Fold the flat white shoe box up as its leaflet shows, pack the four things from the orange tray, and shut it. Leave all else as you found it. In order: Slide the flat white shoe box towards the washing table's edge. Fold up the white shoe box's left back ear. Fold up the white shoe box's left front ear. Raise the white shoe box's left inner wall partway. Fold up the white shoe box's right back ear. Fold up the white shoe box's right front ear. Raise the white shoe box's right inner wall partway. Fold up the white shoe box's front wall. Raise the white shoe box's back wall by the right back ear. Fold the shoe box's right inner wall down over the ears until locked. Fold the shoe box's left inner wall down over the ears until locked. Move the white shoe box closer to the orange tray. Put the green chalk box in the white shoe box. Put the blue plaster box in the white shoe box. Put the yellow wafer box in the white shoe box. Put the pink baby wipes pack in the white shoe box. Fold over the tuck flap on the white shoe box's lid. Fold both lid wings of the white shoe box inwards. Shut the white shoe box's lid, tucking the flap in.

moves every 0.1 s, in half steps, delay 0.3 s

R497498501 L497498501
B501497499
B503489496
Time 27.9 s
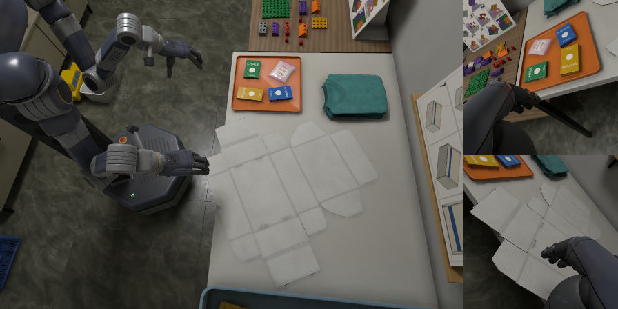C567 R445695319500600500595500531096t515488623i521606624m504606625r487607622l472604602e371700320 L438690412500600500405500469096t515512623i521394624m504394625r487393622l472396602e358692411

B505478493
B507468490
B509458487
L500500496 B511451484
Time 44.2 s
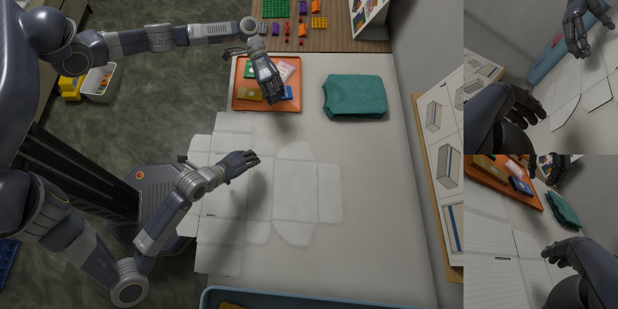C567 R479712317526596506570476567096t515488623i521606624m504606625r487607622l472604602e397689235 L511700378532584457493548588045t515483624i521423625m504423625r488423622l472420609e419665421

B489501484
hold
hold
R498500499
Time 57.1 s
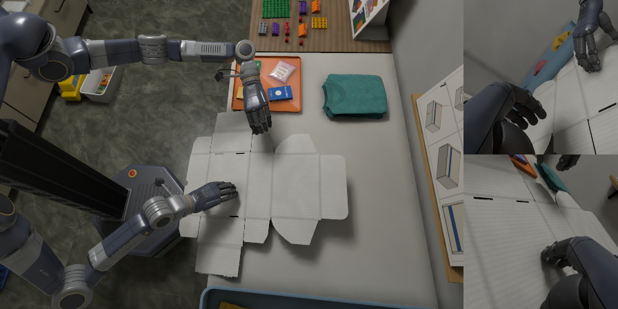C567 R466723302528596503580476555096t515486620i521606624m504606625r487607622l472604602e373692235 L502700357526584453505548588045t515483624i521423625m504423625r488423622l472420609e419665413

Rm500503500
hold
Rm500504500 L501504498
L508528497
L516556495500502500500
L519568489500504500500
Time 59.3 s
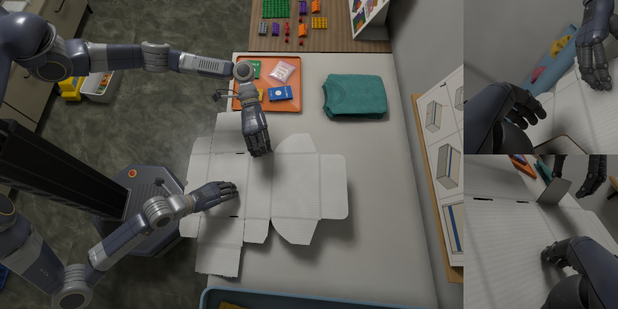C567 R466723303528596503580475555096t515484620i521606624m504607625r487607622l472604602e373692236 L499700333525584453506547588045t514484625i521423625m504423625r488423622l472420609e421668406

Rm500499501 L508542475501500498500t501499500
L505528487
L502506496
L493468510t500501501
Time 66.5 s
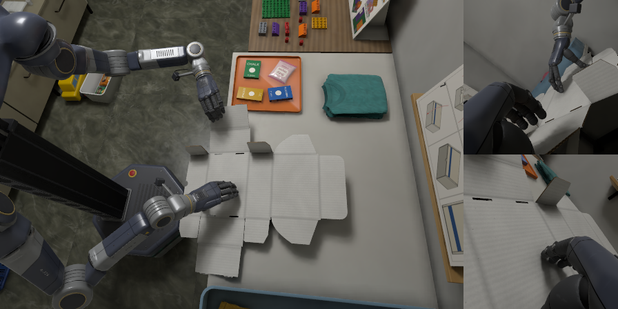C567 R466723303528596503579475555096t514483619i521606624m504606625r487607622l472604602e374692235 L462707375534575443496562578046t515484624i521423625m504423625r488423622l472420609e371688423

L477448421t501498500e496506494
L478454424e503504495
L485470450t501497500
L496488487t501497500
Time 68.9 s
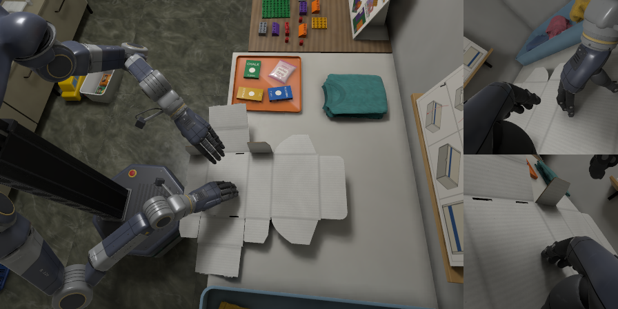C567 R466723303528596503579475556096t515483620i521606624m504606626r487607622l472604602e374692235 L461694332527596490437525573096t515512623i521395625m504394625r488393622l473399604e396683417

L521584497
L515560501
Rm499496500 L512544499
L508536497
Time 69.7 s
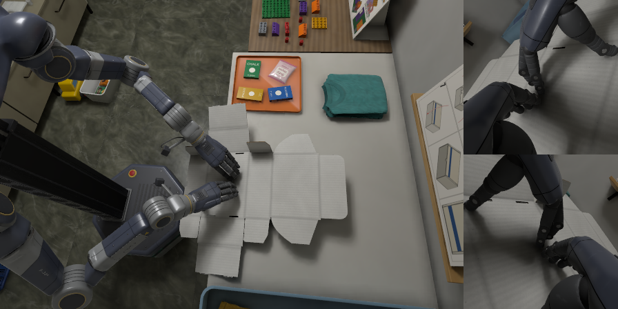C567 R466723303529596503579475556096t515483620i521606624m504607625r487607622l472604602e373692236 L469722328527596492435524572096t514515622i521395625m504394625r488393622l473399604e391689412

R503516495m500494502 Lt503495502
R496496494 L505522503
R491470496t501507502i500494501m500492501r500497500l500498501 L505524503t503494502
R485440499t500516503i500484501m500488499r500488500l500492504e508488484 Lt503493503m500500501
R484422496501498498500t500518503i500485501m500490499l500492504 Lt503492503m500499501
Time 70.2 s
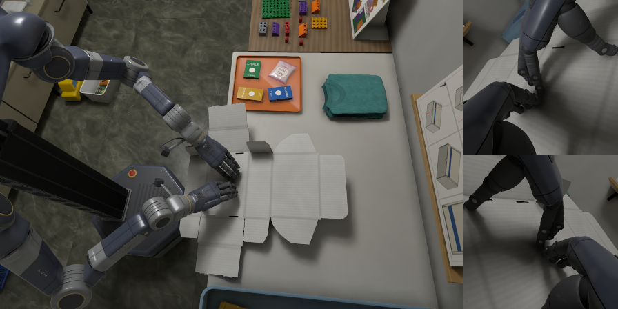C567 R465723302528596503579475556096t514484620i521606624m504607625r487607622l472604602e373692235 L469722328527596492435524572096t514515622i521395625m504394625r488393622l473399604e391689412

R500436482502488496500i500487500m500489499r500489500 Lt503491503
R521458468505478494500t500508501i500488500m500488500r500489500l500495503 Lt503491503m500499501
R537476454506470492500t500502499i500488500m500488500r500489500l500488503 Lt504491503
R544488444505466489500t499502498i500495500m500489500r500489500l500491503 Lt504490504
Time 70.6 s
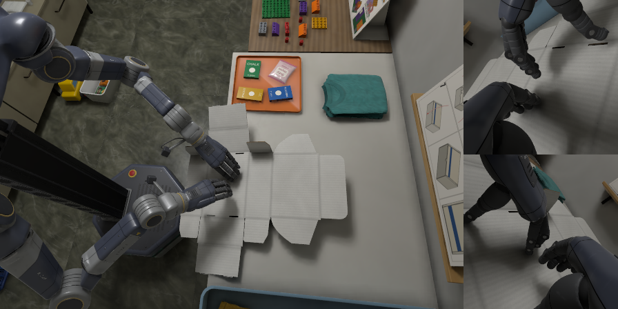C567 R462710301529596504578474557078t515499624i521590625m504593625r487596622l472597606e375688230 L469722328527596493435524572096t514515622i521395625m504394625r488393622l473399604e392689412

R548492441506466487500t500509499i500496500m500495500r500490500l500488501
R550492440508468488500t500510500m500497500r500495500 Lt504489504
R552490441508468488500t500503500i500497500r500497500 Lt504489504
R548490444508466488500t501515499i500490499m500494500 Lt504488504
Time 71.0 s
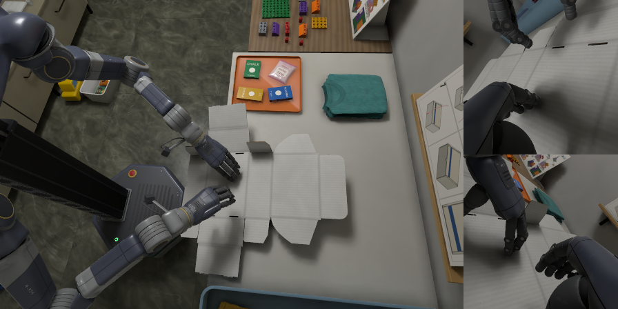C567 R470705291534593514561467572058t515506625i521579625m504579625r488582622l473584611e378675217 L469722328527596493435524572096t515515622i521395625m504394625r488393622l473399604e392689412

R548492446506464487500t500504500i500499500m500499500
R548492444506464487500t500512498i500496499m500497499
R550492445506466487500t499497500i500505500m500502500 Lt504487503m499499500
R547492447506468487500 Lt504487504
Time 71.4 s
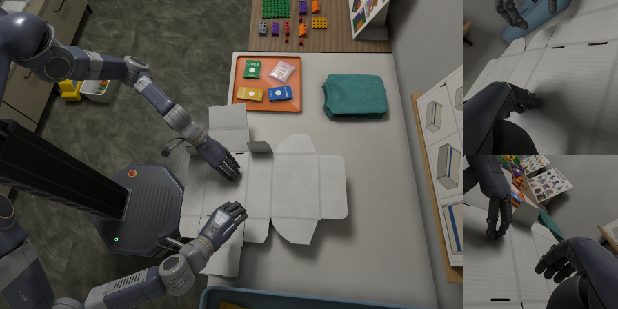C567 R481702278536589527539459582040t516518624i521572625m504575625r488578622l472579609e384673219 L469722328527596493435524572096t515514622i521395625m504394625r488393622l473399604e392689412

R532496467504480491500i500504501m500502501 Lt504486504
R513500487
Lt504485504
hold
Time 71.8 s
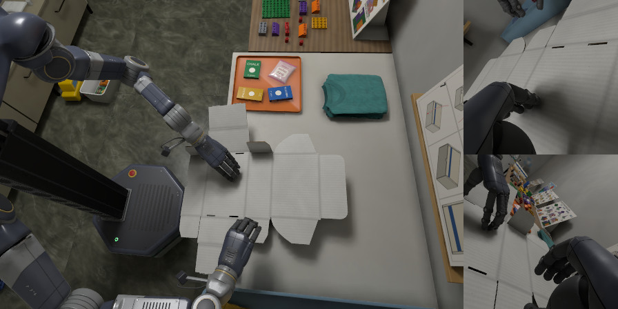C567 R491700267536584541514452586042t515518624i521576625m504576625r488578622l472580609e398667224 L469722328527596493435523572096t515515622i521395625m504394625r488393622l473399604e392689412

Lt504485504
Lt505484504
R504504502
R504504502 Lm499500501
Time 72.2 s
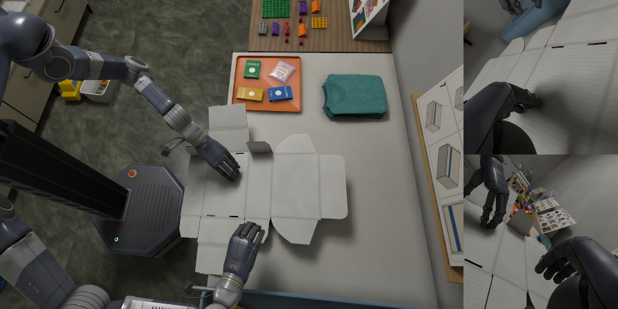C567 R491700266536584541513452587044t515517624i521577626m504577625r488578622l472580609e398667224 L469722328527596493435523572096t515514622i521395625m504393625r488393622l473398604e392689412

R504504502
Lt505483504
hold
hold
R511532501
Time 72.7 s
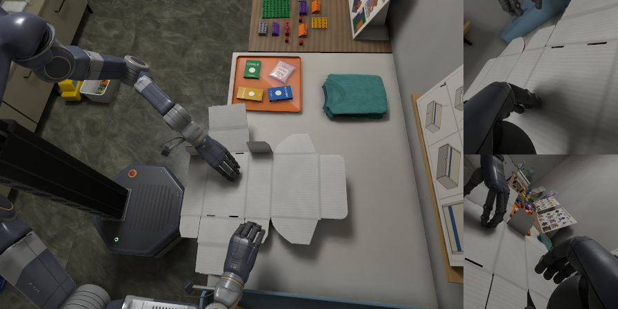C567 R492700267536584541513452587044t515517624i521577626m504577625r488578622l472580609e398667224 L469722329527596493435523572096t515514622i521395625m504393625r488393622l472398604e392689412

R520564501 Lt505482505
R521574506
R520564510 Lm499501502
R513540518500500500500 Lm499501501
R509514527e511498510 Lt505482505
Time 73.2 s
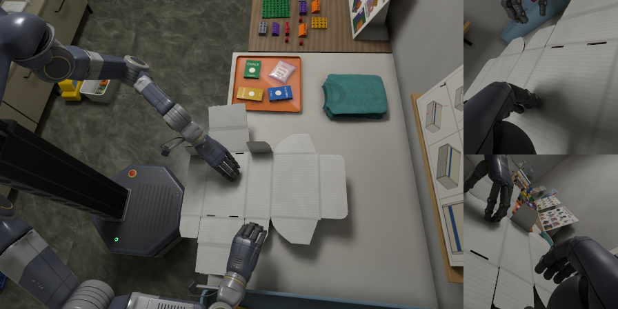C567 R494709267536584541513452587044t515517624i521577626m504577625r488578622l472580609e403668230 L469722329527596493435523572096t515513623i521395625m504393625r488393622l472398604e392689412

R507502530
R504498527
R496478521 Lm499501501
R490454515t501501500
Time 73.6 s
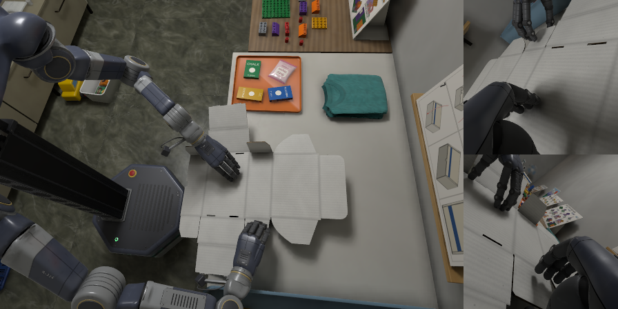C567 R497716271536584541513452587045t515517624i521577626m504577625r488578622l472580609e406668234 L469722329527596493435523572096t515513623i521395625m504393626r488393622l472398603e392689412

R486442524 Lm500502501
R486440538t502503501 Lt504481504
R494452553t502503501e493496487
R499468564t502504500e505494498
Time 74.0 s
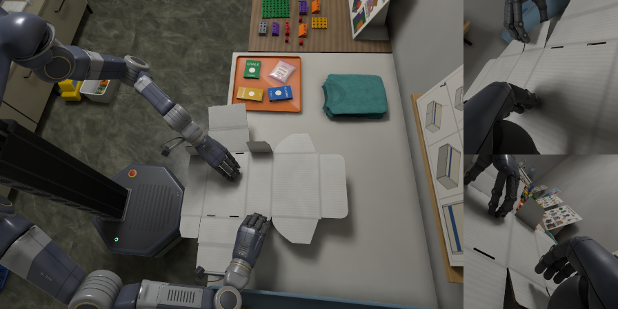C567 R495707276536584541513452587047t514515624i521577626m504577625r488578622l472580609e402669230 L469722329527596493435523572096t515513623i521395625m504393626r488393622l472398603e392689412

R507488571t502504500
R513508572
R515528564t501503500 Lm500503500
R517542551t501503499
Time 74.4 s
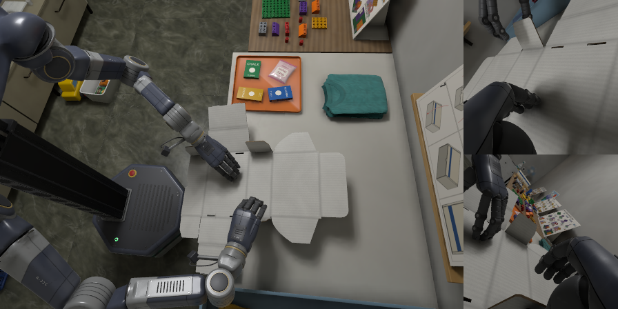C567 R494700287536584541513452587046t515516625i521577626m504577625r488578622l472580609e402669230 L469722329527596493435524572096t515513623i521395625m504393625r488393622l472397603e391689412

R518546536
R516542522t500502499
R508528511
R502506501t499499500 Lt504480505m500504502
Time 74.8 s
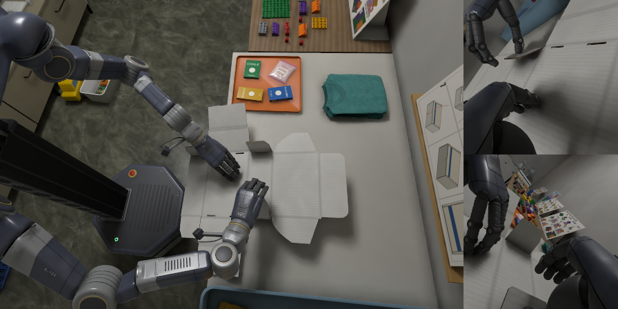C567 R498707301536584541513452587043t516519624i521577626m504577625r488578622l472580609e406671238 L469722329527596493435523572096t515513623i521395625m504392624r488393622l472397603e392689412

R490466488t500498501e492490471
R479428476e481482448
R470414462t500498501e476478441
R463424453t500499500 Lm499505501
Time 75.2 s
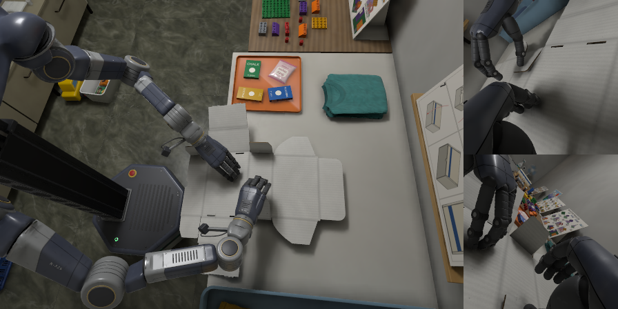C567 R498707301536584541513452587042t515519624i521577626m504577625r488578622l472580609e406671237 L469722329526596494435522572096t516513623i521395625m504393625r488393622l472397603e392689412

R445460450503500499500 Lt503481504
R426498452504502500500 Lt503482504
R414522452507504499500e405544466
R412530453507502499500e400546476
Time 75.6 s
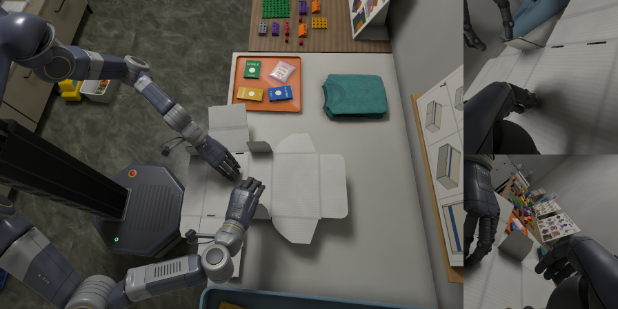C567 R491692293537583541513452586044t515517625i521577626m504577625r488578622l472580609e397669225 L469722329527596493435523572096t516512623i521395625m504393625r488393622l472397603e392689412

R412532458507502499500e397548491
R413534459507502499500e396546502 Lm500505501
R413538459506502501500e397542513 Lm500506502
R414542461504504500500e398540525
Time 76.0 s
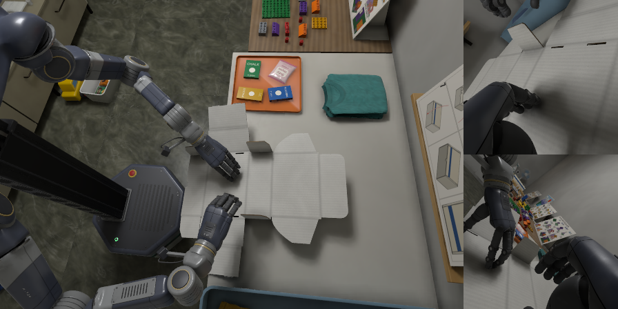C567 R471696283539581544514447584045t515517624i521577626m504577625r488578622l472580609e375679220 L469722328527596493435523572096t515513623i521395625m504393625r488393622l472397603e392689412

R420554468504502500500e408538536
R427568477e421534545
R438582485e436530546
R452588494e453524544
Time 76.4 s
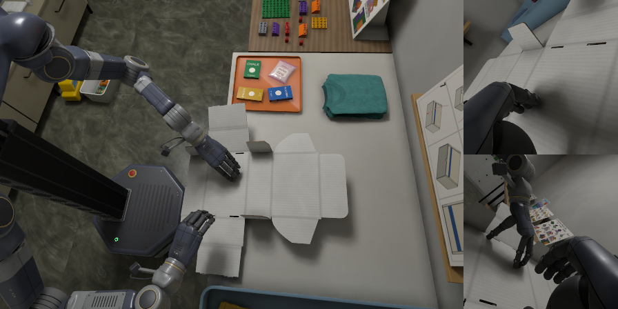C567 R450706274542578547516443580045t515517624i521577626m504577625r488578622l472580609e353688225 L469722329527596493435523572096t515513623i521395625m504393625r488393622l472397603e392689412

R481590502499500502500e487518531 Lt504481504m501506501
R510580507e513510518 Lm501507501
R516552517e520508510
R512522526e511506510
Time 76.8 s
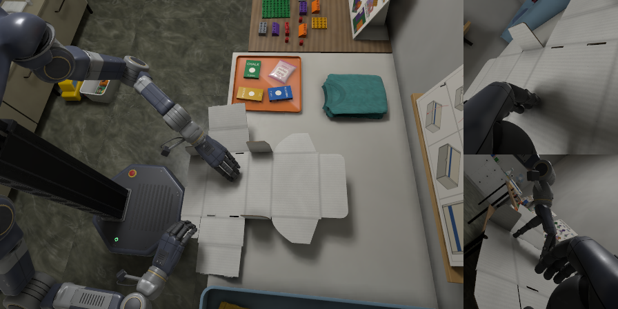C567 R440721272542578547516442580045t515517624i521577626m504577625r488578622l472580609e343694235 L469722329527596493435523572096t515512623i521395625m504393625r488393622l472397603e392689412

R508506533e504506511
R506498532500500500500 Lt503480505
R498478521 Lm500507502
R490456515
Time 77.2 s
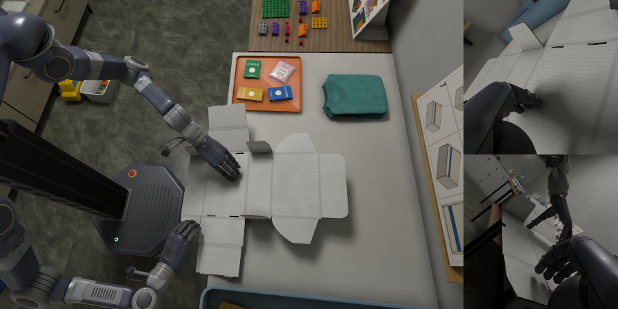C567 R442730278541578547517443580045t515517624i521577626m504577625r488578622l472580609e346696237 L469722329527596493435523572096t515513623i521395625m504393625r488393622l472397603e392689412

R488444523
R489442535e485496495
R494452548t501503500
R499466560
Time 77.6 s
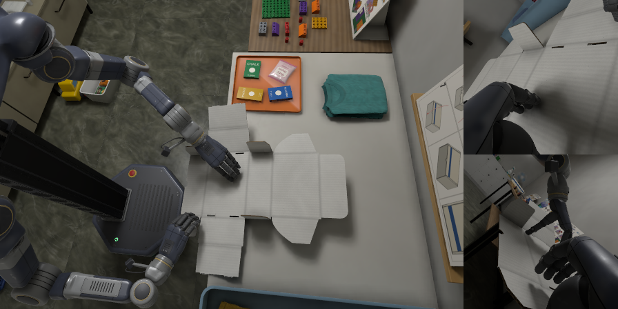C567 R440722282541578547516443580046t515515624i521577626m504577625r488578622l472580609e343696238 L469722328527596493435523572096t515512623i521395625m504393625r488393622l472397603e392689412

R506484568 Lt503482504m500508501
R511502571
R514522565t501504500
R517538555
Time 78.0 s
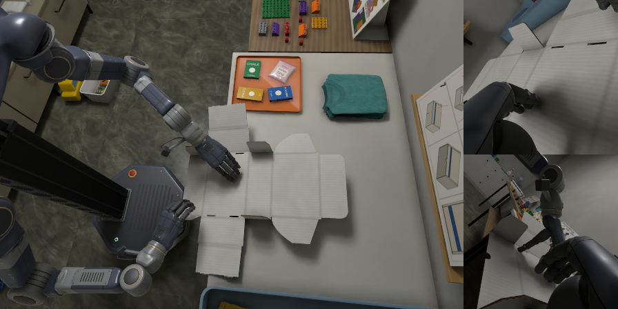C567 R439714292541578547516443580046t515515624i521577626m504577625r488578622l472580609e343696240 L469722329527596493435523572096t515512623i521395625m504393625r488393622l472397603e392689412

R518544540
R516540526
R510524512
R505510503t500499500 Lm500508502
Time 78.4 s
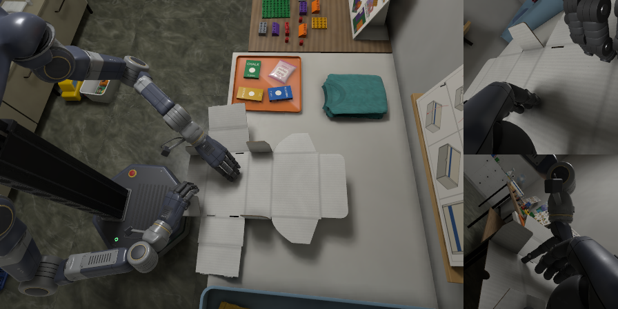C567 R443721307541578547516443580043t515519625i521577626m504577625r488578622l472580609e346699245 L469722329527596493435524572096t515513623i521395625m504393625r488393622l472397603e392689412

hold
R504504500t500498500
Lm500509502
Rt499497500 Lt503481504
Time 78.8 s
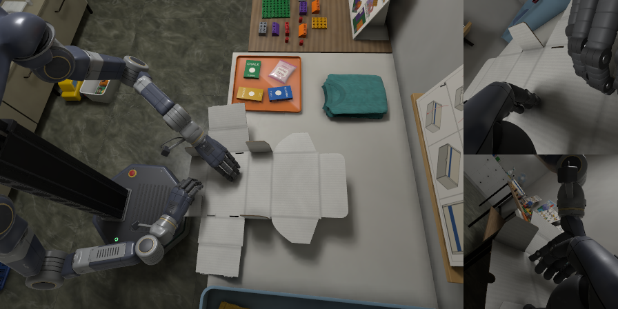C567 R443723308541578547516443580042t516520624i521577626m504577625r488578622l472580609e347700247 L469722329528596492435524572096t515513623i521395625m504393625r488393622l472397603e391689412

R502498496
R492464485t499497500
R481428470t500497500e484482461
R475416456t500498500
R478426442
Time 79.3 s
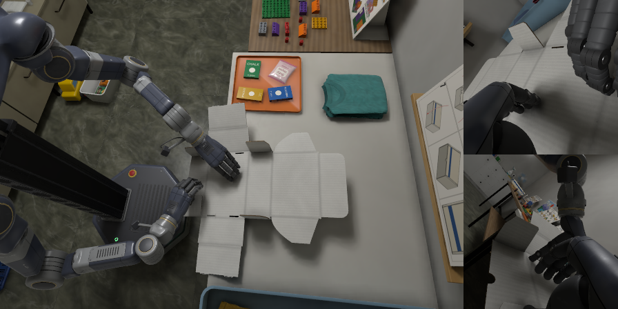C567 R443722308541578547516443580044t515518624i521577626m504577625r488578622l472580609e346699246 L469722329528596492435524572096t515513623i521395625m504393625r488393622l472397603e391689412

R489456423503502499500t500501500
R500486406504504500500 Lt503480505
R507502396507506499500 Lm501510503
R510506395507506499500
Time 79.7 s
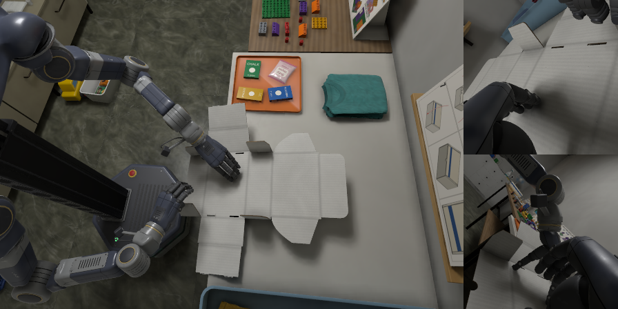C567 R438705294542577547517442580046t515516624i521577626m504577625r488578622l472580609e342695237 L469722328527596493435524572096t515513623i521395625m504393625r488393622l472397603e392689412

R510510395505504498500e502486474
R513518399504504500500e507482468
R520530403503504499500e519484467 Lm500509501
R528542409e530484466
